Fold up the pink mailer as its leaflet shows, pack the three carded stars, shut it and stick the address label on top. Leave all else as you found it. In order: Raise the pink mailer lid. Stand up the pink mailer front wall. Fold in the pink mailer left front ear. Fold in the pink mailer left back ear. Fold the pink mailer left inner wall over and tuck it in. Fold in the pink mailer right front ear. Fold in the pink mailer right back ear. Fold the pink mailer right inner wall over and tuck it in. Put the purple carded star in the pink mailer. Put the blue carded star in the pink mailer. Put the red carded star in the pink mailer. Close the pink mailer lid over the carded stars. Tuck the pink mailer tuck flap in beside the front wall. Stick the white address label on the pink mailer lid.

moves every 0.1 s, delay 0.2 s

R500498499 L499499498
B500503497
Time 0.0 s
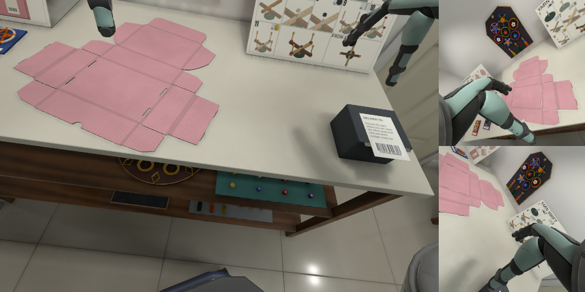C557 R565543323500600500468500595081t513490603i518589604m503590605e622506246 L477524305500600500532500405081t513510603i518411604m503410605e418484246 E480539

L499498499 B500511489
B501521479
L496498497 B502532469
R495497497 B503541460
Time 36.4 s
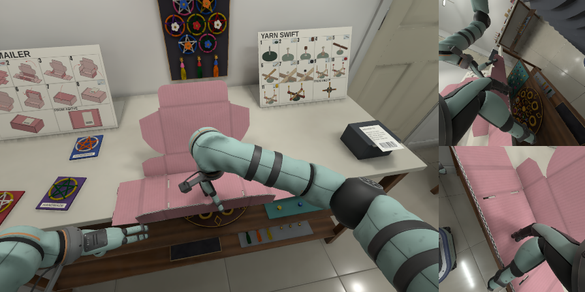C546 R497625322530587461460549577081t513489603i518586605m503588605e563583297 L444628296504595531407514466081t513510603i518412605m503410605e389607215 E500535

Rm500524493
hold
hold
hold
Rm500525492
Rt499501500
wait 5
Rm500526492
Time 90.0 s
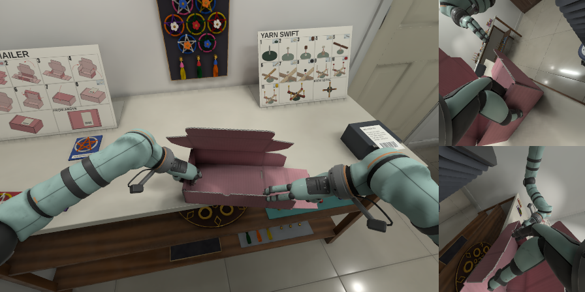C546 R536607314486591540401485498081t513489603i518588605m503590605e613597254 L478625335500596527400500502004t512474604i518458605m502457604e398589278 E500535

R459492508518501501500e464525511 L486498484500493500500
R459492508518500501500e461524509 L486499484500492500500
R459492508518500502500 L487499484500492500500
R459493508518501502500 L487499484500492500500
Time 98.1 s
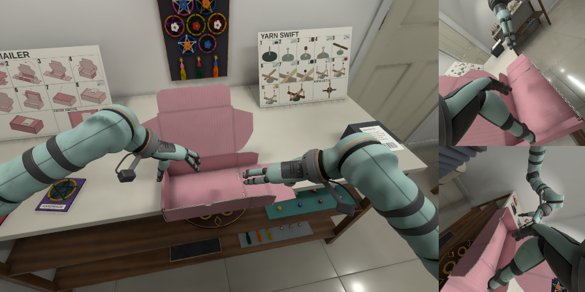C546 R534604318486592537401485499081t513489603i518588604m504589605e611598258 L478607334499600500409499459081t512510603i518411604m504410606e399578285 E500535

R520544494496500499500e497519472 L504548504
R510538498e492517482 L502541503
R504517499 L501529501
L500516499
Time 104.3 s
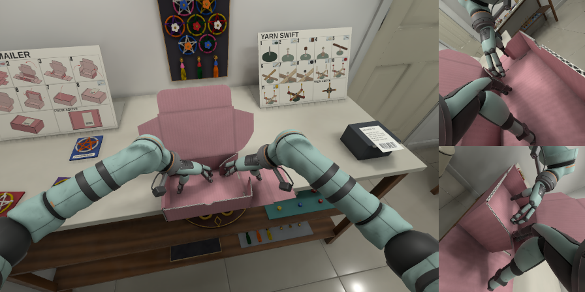C546 R518628345501597524402497518081t513489603i518589604m503589606e588600278 L483631338502600501409502458081t513510603i518411604m504410605e406591282 E500535

R538491498
R536485505m500500501 Lm499497501
R531482509m500499500
R518487507
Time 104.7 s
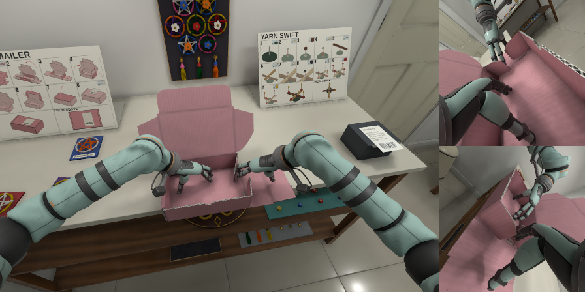C546 R532625343501597525402496518081t513489603i518589604m503591605e599597274 L482631339502600501409502458081t513510603i518411604m503410605e405591282 E500535

R506495502m500499500 Lt501500500
hold
hold
hold
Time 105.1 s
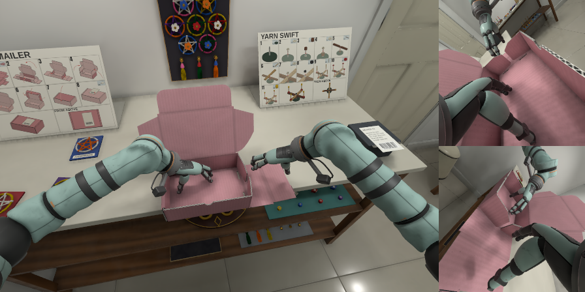C546 R539621345501597524402497518081t513489603i518589604m503589605e601594274 L483631339502600501409502458081t513511603i518411604m503410605e405591282 E500535

hold
R501500501
R501501501
hold
hold
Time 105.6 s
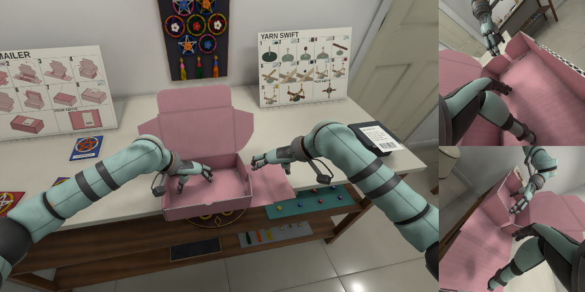C546 R539621345501597524402497518081t513489603i518589604m503589605e601594274 L483631338502600501409502458081t513511603i518411604m503410605e405591282 E500535

Lt500499500
hold
R505501493501502503500
R512503481503507507500 Lt500499500
R517504472504511510500e518521455
R520505470504512512500 Lt500498500
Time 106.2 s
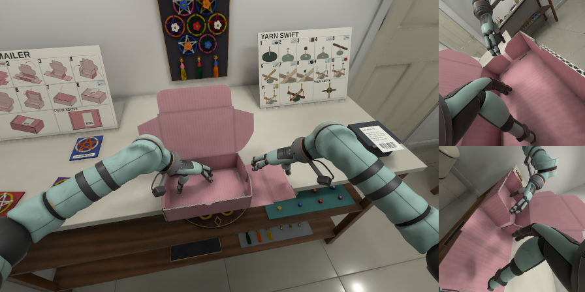C546 R540622342499597526402493520081t513489603i518589604m503589605e605597268 L483631338502600501409502458081t513510603i518411604m504410605e406591282 E500535

R519506470504512512500
R518507471504512512500 Lt500501500
R518507471504512512500
R518506470504512512500
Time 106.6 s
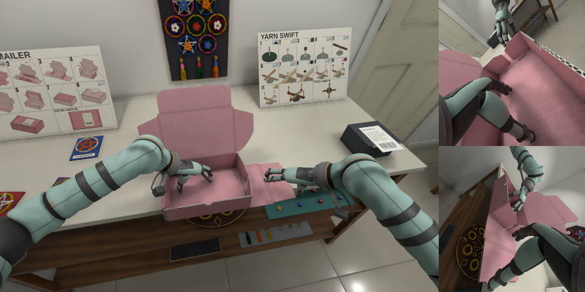C546 R547624331489594532409477535081t513489603i518589604m503589605e610604250 L482631339502600501409502458081t513508603i518411604m503410605e405591282 E500535

R517507472504512511500 Lm500496500
R516510475504512511500e485513445
R513515480505512512500e478513450
R509520485505512512500e476512458
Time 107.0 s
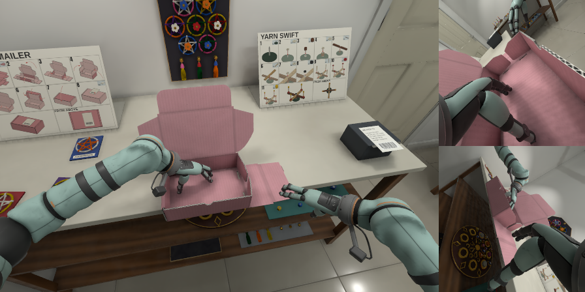C546 R555627317478588543425457550081t513489603i518589604m503589605e608611219 L482631339502600501409502458081t513510603i518411604m503410605e405591283 E500535

R507525491504513511500e473512467
R504530496504513511500e469513476
R501533500504512511500e466513483 Lt499501500
R500534501504512511500e461515489
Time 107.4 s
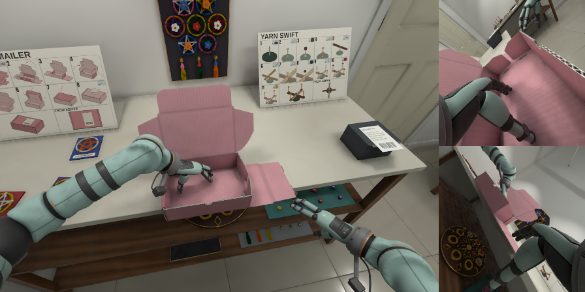C546 R559636312472580554445441559081t513489603i518589604m503589605e596616204 L482631339502600501409502458081t513510603i518411604m504410605e406591283 E500535

R498529505504511510500
R496522511503509508500
R494511518502506505500
R492499524
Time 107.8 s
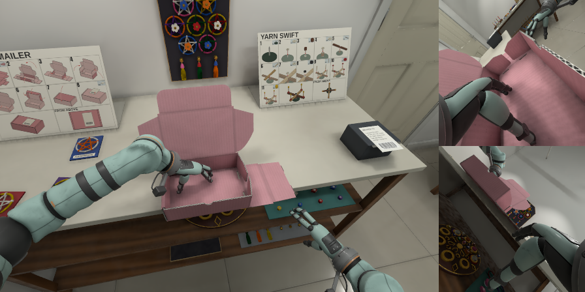C546 R558650314470571563466430563081t513489603i518589604m503589605e579622203 L482631339502600501409502458081t512511603i518411604m503410605e406591283 E500535

R494486521 Lm499497501
R499472511498500499500
R500463504496499498500
R498460502495498497500e511497506
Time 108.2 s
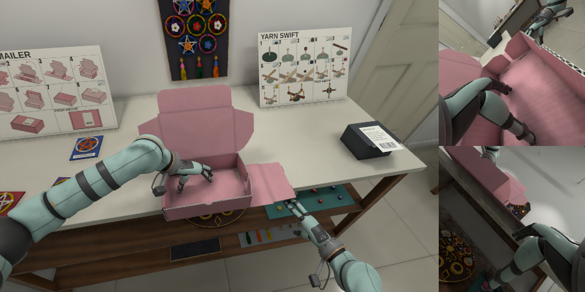C546 R556649322470570565471428563081t513489603i518589604m503589605e579624209 L483631339502600501409502458081t512511603i518411604m504410605e406591283 E500535

R497462505492497496500t500501500i500496501 Lt501500500
R496465508488494494500t500509502i500492502m500497500
R495469510487491493500t500519504i499485504m500494501
R495473511489489493500t500502501i500500501m500497500 Lm500499501
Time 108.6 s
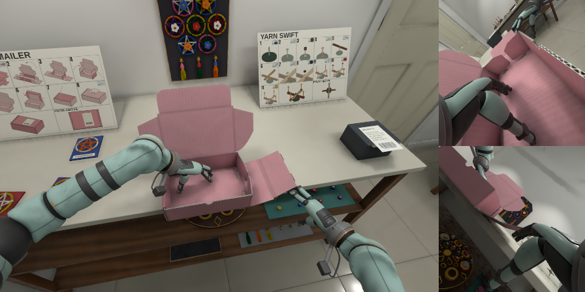C546 R555633324472576558465435568081t513489603i518589604m503589605e586623212 L482631339502600501409502458081t512511603i518411604m503409605e405591283 E500535

R494476510490487493500i500505499
R493478510490486493500i500509497
R492478511490486493500t500501499i500502498m500496499 Lm502500501
R490479511491486493500e519475547
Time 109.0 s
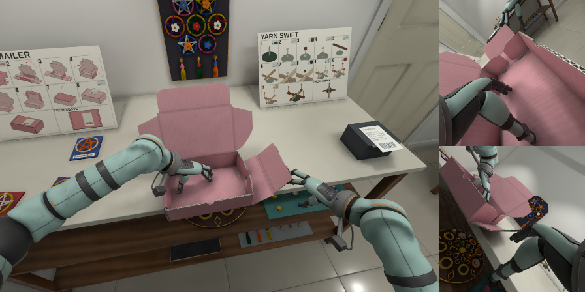C546 R552621328473589537445455570075t513496605i518582606m503585606e600616234 L482631339502600501410502457081t513511603i518411604m502408605e405591282 E500535

R489480510493485493500e512475544 Lt499500500m502501501
R486481510494484493500m500499500e507475543 Lm502501501
R484483511495484493500 Lm503502501
R483483511495484493500i501505498
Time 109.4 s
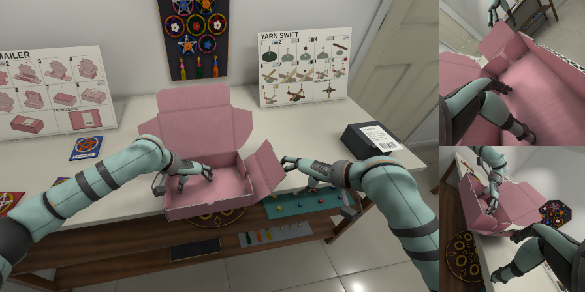C546 R549613331477595521428468562069t513498605i517579607m503581605e606607249 L482631339502600501410502457081t513511603i518411604m502408605e405591282 E500535

R481484510495484494500t500508501i500503499m500497500
R478487508497483495500t500519501i500496501m500493500 Lm503503501
R476489507498482495500t501530498i500488501m500489499
R474491506498482496500t501529496i500486501m500490500
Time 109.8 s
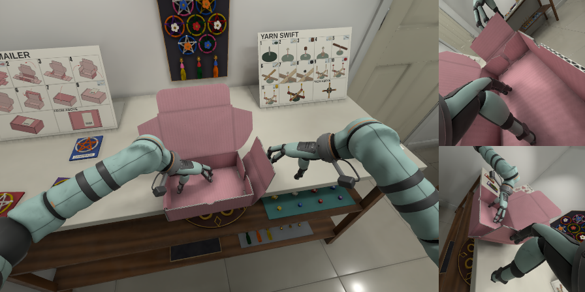C546 R540606336484598508410483541065t513501605i517579607m503579605e604594271 L482631339502600501410502457081t513511603i518411604m503409605e405591282 E500535

R474493505499483497500t501517495i500489498m500491499 Lm503504502
R474497503500483499500t499481500i501507497m500504501
R475501502500482502500i501509497m500508501
R477505502500482503500m500510501e473502514 Lt500499500m503505503
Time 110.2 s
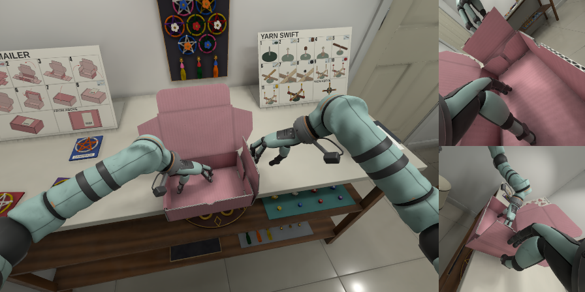C546 R529603338489599502402489515022t514530602i517564607m503566604e595588283 L482631339501600501410502457081t513511603i518411604m503408604e405591282 E500535

R479509502500484505500m500508500
R482513501500488507500
R486517500499492509500i500504500 Lm503506502
R489521499499495509500m501503500
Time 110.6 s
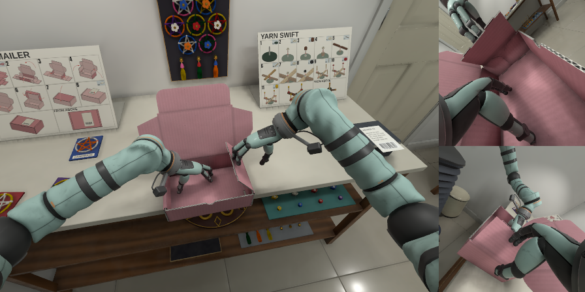C546 R519606339483598498402482490055t513506604i518571605m503575605e585590287 L482631339502600501410502457081t513510603i518411604m503409605e405591282 E500535

R492521499499498506500t500502500i499501500m501501500
R494519499i500499500m500499500 Lt500499500
R495515499501500495500t500504500i500496500m500496500 Lt500498500m503507502
R496512500503500487500m499495500
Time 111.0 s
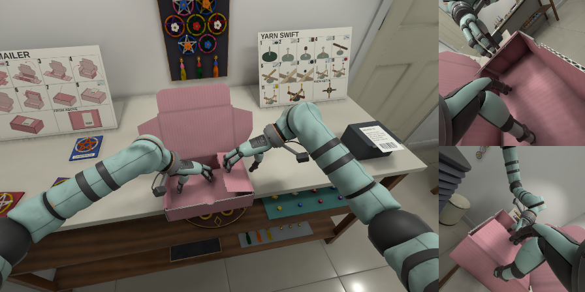C546 R515615339472596495405472484057t513505604i518574605m504576605e580595285 L483631339502600501410502457081t513510603i518411604m503409605e405591282 E500535

R497510501504500484500t500501500i500495500m500495500 Lt500498500
R499510500503500484500i500496500m500495500 Lt500498500m504508502
R501510500502500486500i500495500m500495500 Lt500498501
R502510500502500490500t500509500m500499500 Lt500497501
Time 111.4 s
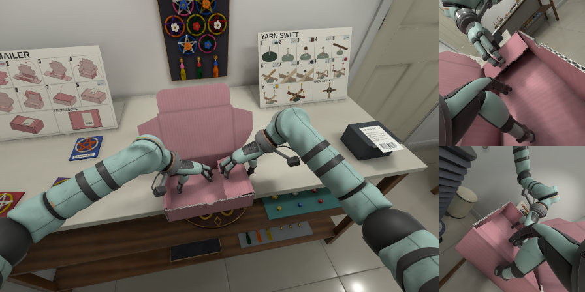C546 R513620339487599498402487483052t513507604i518571605m504572605e579594287 L483631339502600501410502457081t513509603i518411604m503409605e405591282 E500535

R502510500501500493500
R503510500501500495500t500509500i500496500m500499500 Lt500498500m503509502
R503510500501500496500t500506500i500495500m500497500
R503510500501500497500
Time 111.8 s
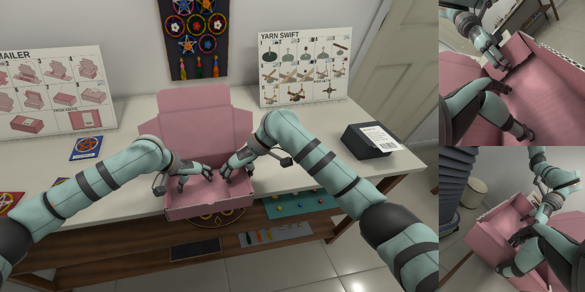C546 R515625340504600501402504483043t513512604i518567605m504569605e578592289 L483631339502600501410502457081t513507604i518411604m504409605e406591282 E500535

R503507500500500498500t500505499i500495499m500497500 Lm503510501
R503503500t500506499i500495499m500497500
R504499500t500506499i500495499m500496500
R505497500500500502500t501506500i500494500
